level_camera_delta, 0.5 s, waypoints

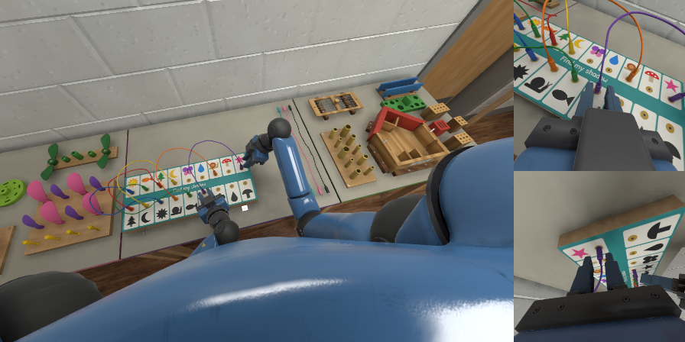R -41 674 387, -50 86 -3, 7 1 -100, 23. L -195 685 254, -49 50 72, 83 0 56, 23. Base. Camera 769, 0 89 46, 100 0 0

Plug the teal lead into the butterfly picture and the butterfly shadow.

R543448566525490490500 L548472486481509474500 B500500500
